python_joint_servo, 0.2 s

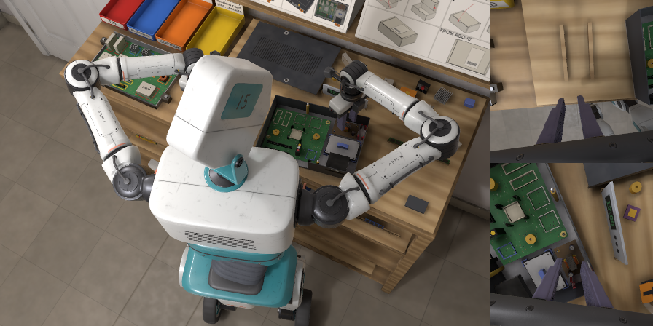R joints 102 53 -110 104 -87 78 2, 458 -271 69, 1 -1 -100, 74 -67 1, 38. L joints 112 40 -114 111 -77 76 51, 421 169 107, -1 0 -100, -25 -97 0, 26. Torso joints 378. Base. Camera -377 -226 1448, 42 17 -89, 17 -98 -10
right.servo_j([1.776, 0.931, -1.915, 1.818, -1.510, 1.365, 0.027])
right.gripper.move(0.038)
left.servo_j([1.946, 0.701, -1.986, 1.933, -1.351, 1.323, 0.889])
left.gripper.move(0.026)
torso.move(0.378)
base.move(0.000, 0.000, 0.000)

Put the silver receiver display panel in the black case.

right.servo_j([1.775, 0.937, -1.912, 1.816, -1.502, 1.361, -0.336])
left.servo_j([1.946, 0.701, -1.986, 1.934, -1.352, 1.323, 0.890])
